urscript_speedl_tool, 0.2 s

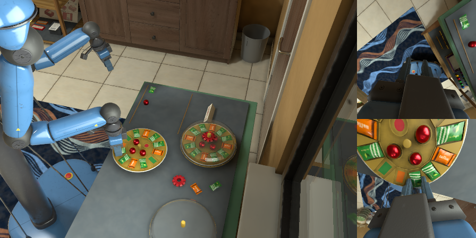R -243 1142 856, 0 100 0, 24 0 -97, 26. L -338 1090 1332, 19 98 9, 51 -2 -86, 30. Base. Camera 1211, 0 74 67, 100 0 0

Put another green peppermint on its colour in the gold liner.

speedl(in_tool([0.002, 0.001, 0.011, 0.00, 0.00, 0.00]), a=5) # right
rq_move(172) # right
speedl(in_tool([0.000, 0.000, 0.000, 0.00, 0.00, 0.00]), a=5) # left
rq_move(173) # left
set_base([0.000, 0.000, 0.00])
